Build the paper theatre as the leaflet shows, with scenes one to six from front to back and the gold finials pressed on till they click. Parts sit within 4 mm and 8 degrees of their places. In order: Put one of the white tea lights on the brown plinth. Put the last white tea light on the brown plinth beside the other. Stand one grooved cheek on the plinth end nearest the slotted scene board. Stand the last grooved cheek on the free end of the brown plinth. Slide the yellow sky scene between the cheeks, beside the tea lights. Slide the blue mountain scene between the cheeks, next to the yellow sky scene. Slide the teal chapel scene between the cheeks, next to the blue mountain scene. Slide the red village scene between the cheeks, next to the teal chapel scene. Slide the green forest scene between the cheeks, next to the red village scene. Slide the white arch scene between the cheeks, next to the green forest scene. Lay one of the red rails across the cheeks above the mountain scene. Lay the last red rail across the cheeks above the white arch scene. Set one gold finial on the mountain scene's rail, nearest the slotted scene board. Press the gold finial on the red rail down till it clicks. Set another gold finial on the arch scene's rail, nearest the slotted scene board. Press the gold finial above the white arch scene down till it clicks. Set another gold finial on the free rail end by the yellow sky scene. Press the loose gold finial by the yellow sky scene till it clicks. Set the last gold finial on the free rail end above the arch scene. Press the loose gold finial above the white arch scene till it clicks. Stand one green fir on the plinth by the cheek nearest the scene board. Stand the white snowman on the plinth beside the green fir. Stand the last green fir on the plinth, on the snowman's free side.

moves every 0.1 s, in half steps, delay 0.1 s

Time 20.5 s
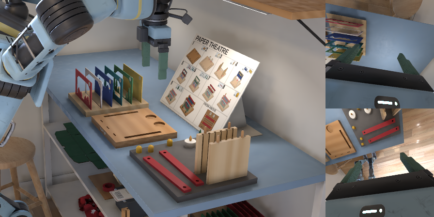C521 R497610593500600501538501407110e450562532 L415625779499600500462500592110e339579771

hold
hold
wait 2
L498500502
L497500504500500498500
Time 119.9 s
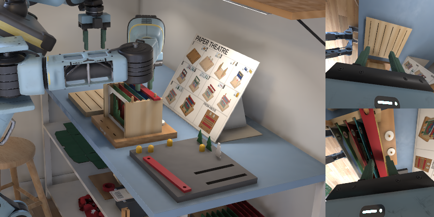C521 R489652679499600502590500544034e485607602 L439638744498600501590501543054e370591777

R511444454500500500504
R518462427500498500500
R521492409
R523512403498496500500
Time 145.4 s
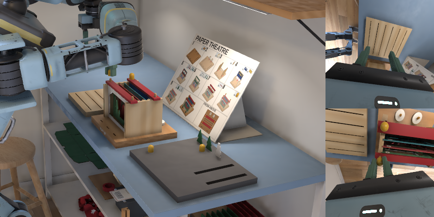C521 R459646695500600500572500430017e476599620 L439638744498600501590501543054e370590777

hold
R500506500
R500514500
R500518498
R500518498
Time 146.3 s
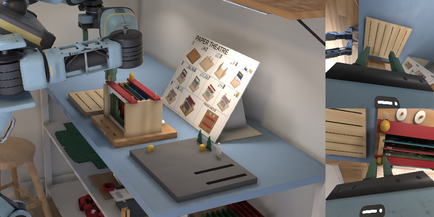C521 R459650694500600500572500430017e477602620 L439638744498600501590501543054e370590777

hold
R500500500500500500510
R500500500500500500507
hold
hold
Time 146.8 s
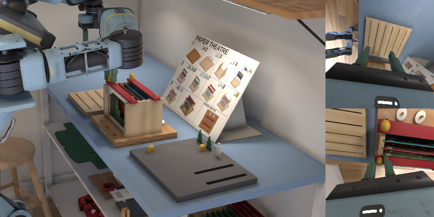C521 R459651694500600500572500430023e477602620 L439638744498600501590501543054e370590777

R500492500
R502478500
R502472500
R500474500
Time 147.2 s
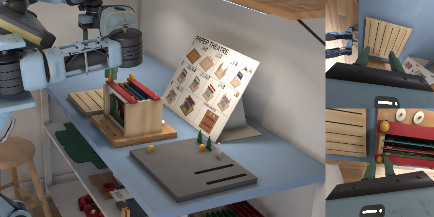C521 R459648694500600500572500430024e477601620 L439638744498600501590501543054e370590777

R498482500
hold
R500498500
R500500500500500500476
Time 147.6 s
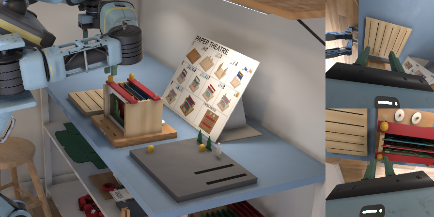C521 R459645694500600500572500430024e477599620 L439638744498600501590501543054e370590777

hold
hold
hold
hold
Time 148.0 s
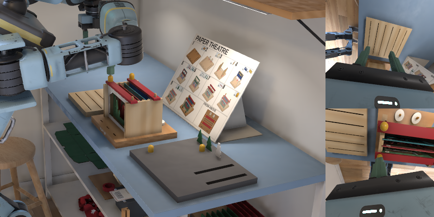C521 R459644694500600500572500430000e477599620 L439638744498600501590501543054e370590777

R500506500
R500512500
R502516500e502504498
R502520500e502504498
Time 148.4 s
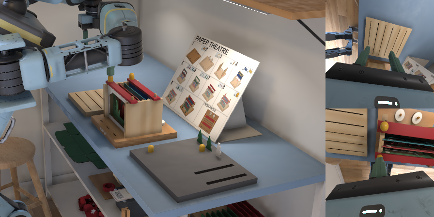C521 R459646694500600500572500430000e477600620 L439638744498600501590501543054e370590777

R500524500e502508498
R502528500
R502528498
R502528498
hold
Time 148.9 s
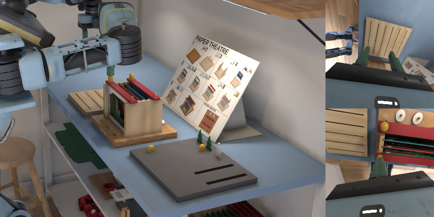C521 R459646695500600501572501430000e477600620 L439637744499600501590501543054e370590777

hold
R502514498
R503498496
R514474478
R525452455500500500532
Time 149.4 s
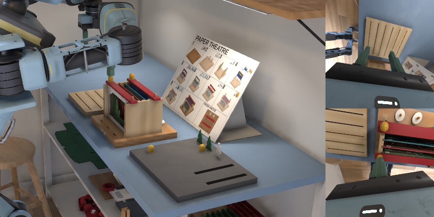C521 R459646694500600500572500430000e477599620 L439638744498600501590501543054e370590777

R538462431
R546488416e534496415
R552506409e531506406
R550510409e525512408
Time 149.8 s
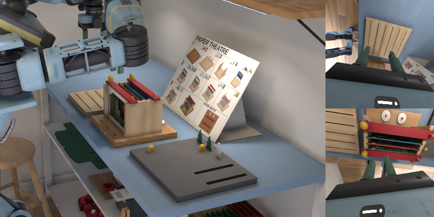C521 R467639681500600501572500430032e482597606 L439638744498600500590501543054e370590777

R550512411e519512407
R550516409e513512406
R550520409
R548524412
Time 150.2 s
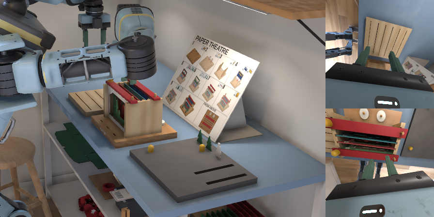C521 R478642661500600501572500431032e487600585 L439638744498600500590501543054e370590777

R548530414
R546538416
R543546422
R540558427e486526431
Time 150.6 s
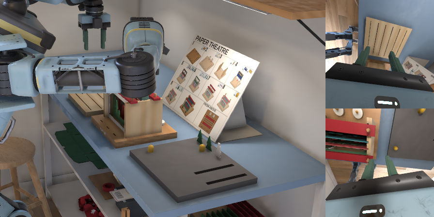C521 R488648642500600501572501431032e486605565 L439637744498600500590501543054e370590777

R535572437e485528441
R526580451e484534452
R517576470e489532473
R508570485e495528491
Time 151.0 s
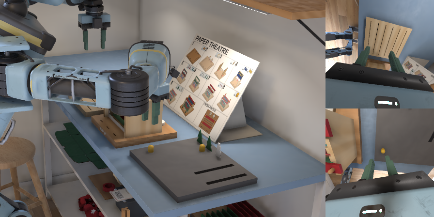C521 R496663628500600501572501430032e483612552 L439637744499600501590501543054e370590777

R502548496
R500526500
R500510500
hold
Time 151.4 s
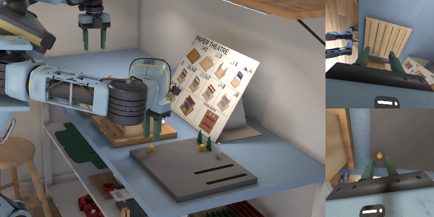C521 R497674626500600501572500430032e482616550 L439638744498600501590501543054e370590777

hold
hold
R500510500500500500496
R498524500
R498536500
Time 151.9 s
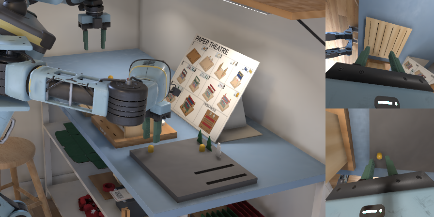C521 R497675626500600501572500430030e482617550 L439637744498600501590501543054e370590777

R500542500
R500532500
R500520500
hold
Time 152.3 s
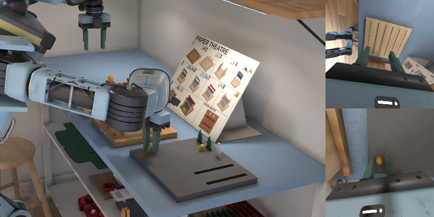C521 R497683626500600500572500430028e481621551 L439638744498600501590501543054e370590777

hold
R500500500500500500472
hold
hold
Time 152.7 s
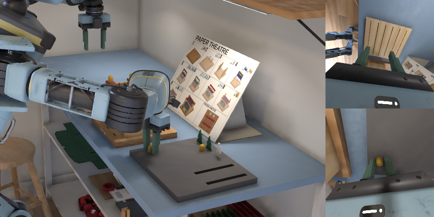C521 R497684626500600500572500430020e481621551 L439638744498600501590501543054e370590777

hold
hold
hold
R500484500
R500464504
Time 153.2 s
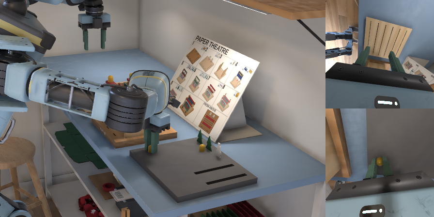C521 R497684626500600500572500430017e481621551 L439638744498600501590501543054e370590777

R502436516
R502416530e513458527
R503406546
R503408558
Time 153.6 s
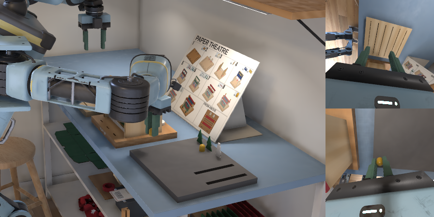C521 R497669631500600501572500430017e483615553 L439638744498600501590501543054e370590777

R504414566
R505420572
R505424578
R505434578e504458582
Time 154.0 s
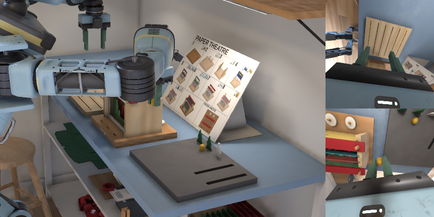C521 R498650645500600500572500431017e487607567 L439638744498600501590501543054e370590777

R504462570
R503494556
R502516532
R501518510
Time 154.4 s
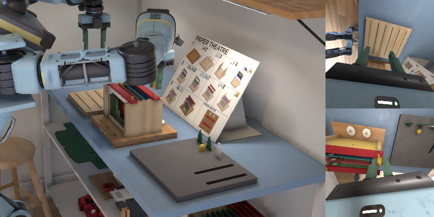C521 R499644659500600500572500431017e487602583 L439638744498600501590501543054e370590777

hold
R500504498
hold
hold
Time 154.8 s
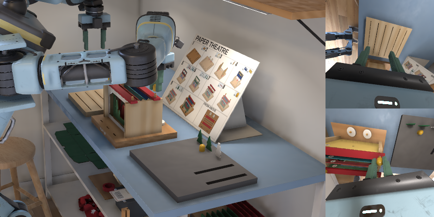C521 R499646659500600501572500431017e487603584 L439638744498600501590501543054e370590777

hold
R500506500
R500512500500500502500
R500518500
R500518500
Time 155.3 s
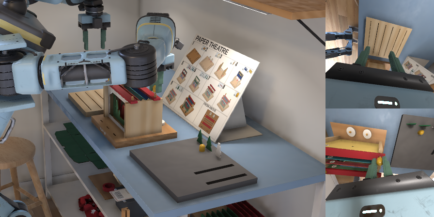C521 R499647659500600501572501431017e487604584 L439638744498600501590501543054e370590777

R500514500
R500512498
hold
hold
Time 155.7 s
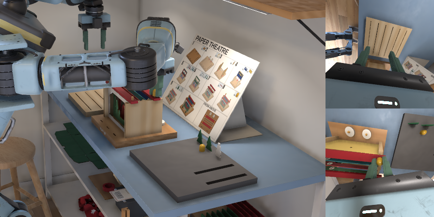C521 R499650659499600501572501431017e487605584 L439638744498600501590501543054e370590777

hold
R500500500498500500510
R500500500498500500507
hold
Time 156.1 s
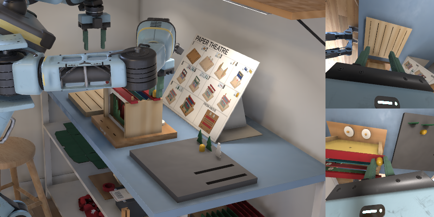C521 R499650659499600500572501431027e487606584 L439638744498600501590501543054e370590777

hold
R500492500
R500480502
R500472502
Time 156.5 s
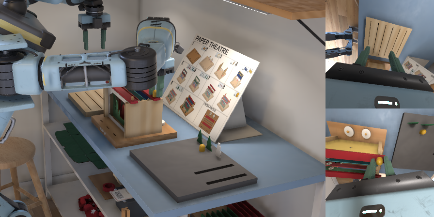C521 R499649659499600500572500431024e487605584 L439638744498600501590501543054e370590777

R500472500
R500480500
R500492500
hold
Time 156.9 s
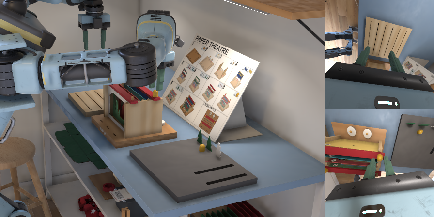C521 R499644659499600500572501431024e487603585 L439638744498600501590501543054e370590777

R500500500500500500476
hold
hold
hold
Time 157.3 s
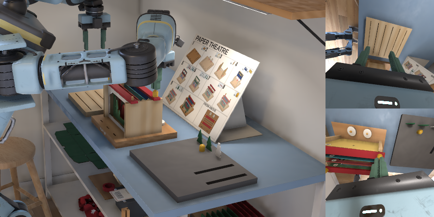C521 R499644659499600500572501431000e487603585 L439638744498600501590501543054e370590777

R500502500
R500506500
R500512500
R500516500
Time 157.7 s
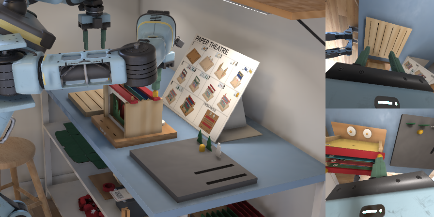C521 R499645659499600500572501431000e487603585 L439638744498600501590501543054e370590777

R500520498
R500526498
R502530498
hold
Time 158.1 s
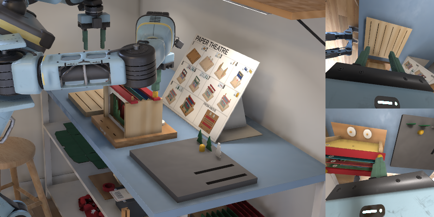C521 R498646660500600501572501431000e487604584 L439637744499600501590501543054e370590777

R502530498
Re500504498
hold
hold
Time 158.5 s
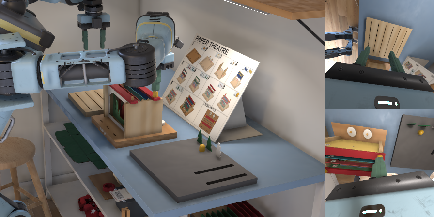C521 R498646660500600501572500431000e487603584 L439637744499600501590501543054e370589777

R502516498
R505500495498502502500
R522486483500504500500
R542476467500508500500
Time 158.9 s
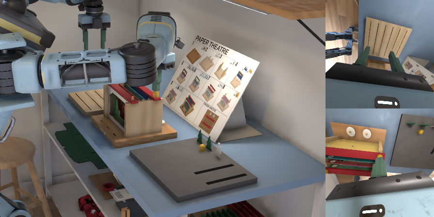C521 R499645659499600500571501430000e487603584 L439638744498600501590501543054e370589777

R559496453500512500500
R570528447500518500532
R574548445500520498500
R572552445500520498500e500518468
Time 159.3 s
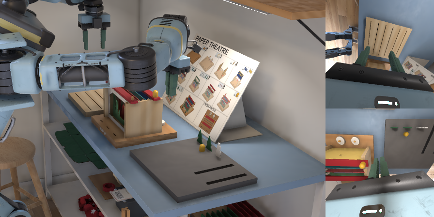C521 R513647648499600500563501422013e487604578 L439637744498600501590501543054e370589777

R570552445500520500500
R568554446500520500500
R566560448500520498500
R561566452500518498500
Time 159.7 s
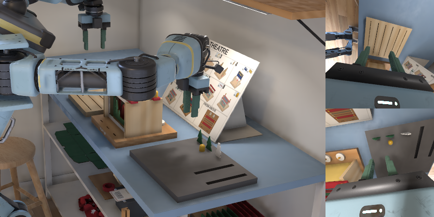C521 R528659636499600501551501414032e487609572 L439637744499600501590501543054e370589777

R544566467500512498500
R526560481500506500500
R511542493
R502524498500502498500e498502496
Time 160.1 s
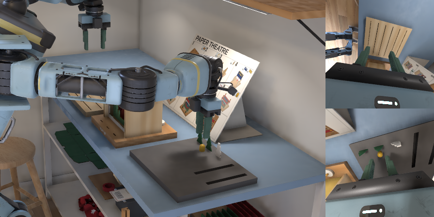C521 R537672630499600501544501410032e487615571 L439637744498600501590501543054e370589777

R498510500e500498498
R500502500
hold
hold
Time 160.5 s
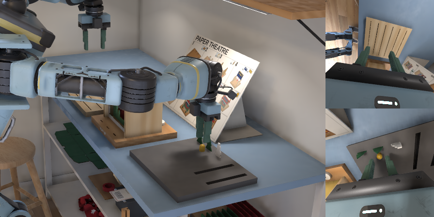C521 R537674630500600500543500410032e487616571 L439638744498600501590501543054e370589777

hold
R500510500500500500496
R500522500
R500536500
R500542500502498502500
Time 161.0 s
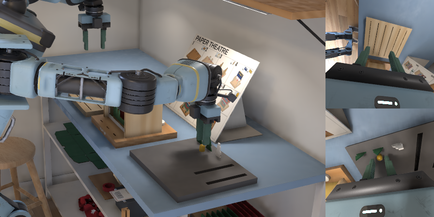C521 R537677630500600501543500410028e487617571 L439638744498600501590501543054e370589777

R500534500
R500518500500500500500
R500506500
hold
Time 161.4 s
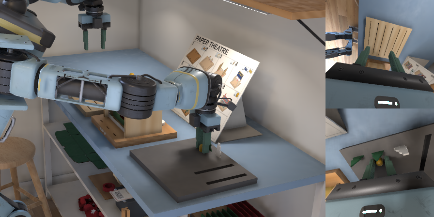C521 R537683630500600501544501410028e486621572 L439638744498600501590501543054e370589777

R500500500500500500472
hold
hold
hold
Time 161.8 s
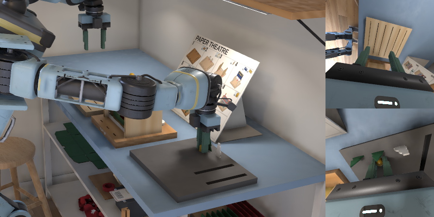C521 R537683630500600501544501410017e486621572 L439638744498600501590501543054e370589777

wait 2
R498486500
R496468502
R479444509
R459430515500498500500e502464482
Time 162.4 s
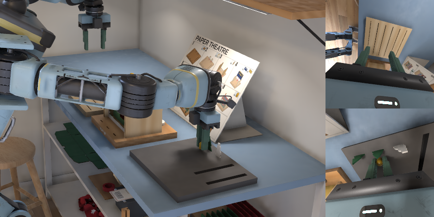C521 R536680630500600501544501410017e486619571 L439638744498600501590501543054e370589777

R440426521500496500500e499460476
R427432527
R421440530500496500500
R417444532
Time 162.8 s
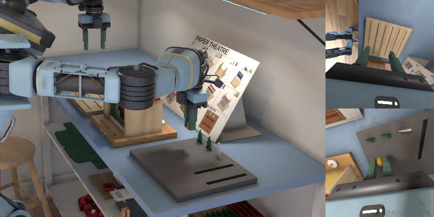C521 R524665635500600501545501411017e486612567 L439638744498600501590501543054e370589777

R417444530500496502500
R417444530498496502500
R417442532498496502500e502468518
R415444532500496502500e500464520
